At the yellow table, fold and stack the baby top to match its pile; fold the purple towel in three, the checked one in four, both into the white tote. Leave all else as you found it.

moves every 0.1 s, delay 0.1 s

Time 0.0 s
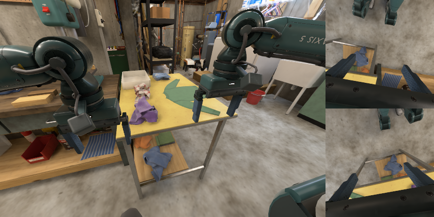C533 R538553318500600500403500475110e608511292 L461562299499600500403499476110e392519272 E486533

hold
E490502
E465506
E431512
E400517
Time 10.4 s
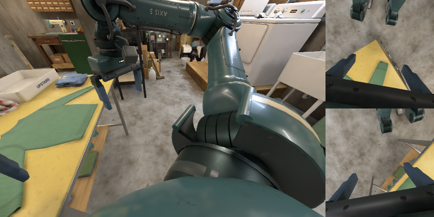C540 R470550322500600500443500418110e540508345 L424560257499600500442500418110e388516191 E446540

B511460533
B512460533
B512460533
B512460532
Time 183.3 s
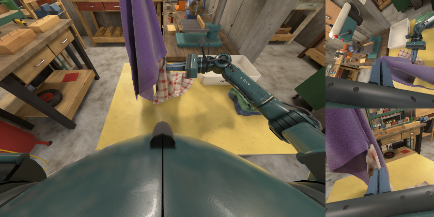C554 R503573360404519518518500598002e598578289 L479490350563548561501578438003e390507286 E500554

hold
hold
hold
hold
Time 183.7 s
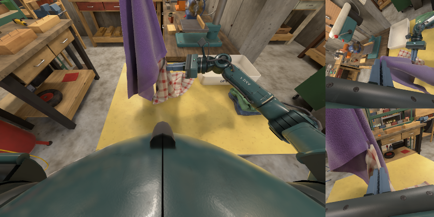C554 R503573360404519518518500598002e598578289 L479490350563548561501578438003e390507286 E500554

hold
hold
hold
hold
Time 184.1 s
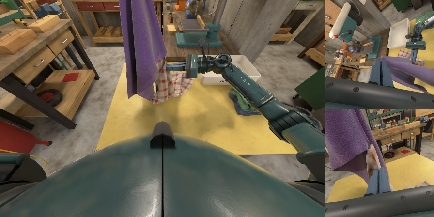C554 R503573360404519518518500598002e598578289 L479490350563548561501578438003e390507286 E500554

hold
hold
hold
hold
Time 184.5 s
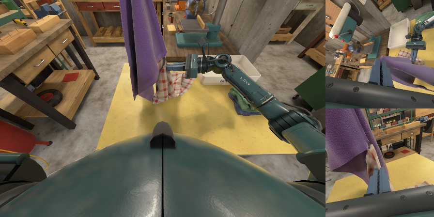C554 R503573360404519518518500598002e598578289 L479490350563548561501578438003e390507286 E500554

hold
hold
hold
hold
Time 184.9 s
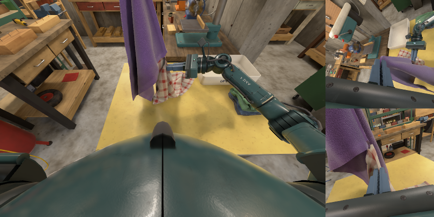C554 R503573360404519518518500598002e598578289 L479490350563548561501578438003e390507286 E500554

hold
hold
hold
hold
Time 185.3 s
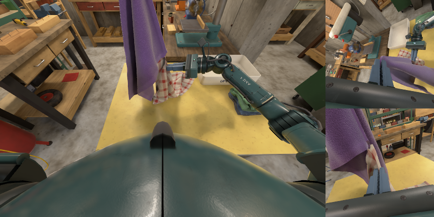C554 R503573360404519518518500598002e598578289 L479490350563548561501578438003e390507286 E500554

hold
R499501500
R497498499
R494493497
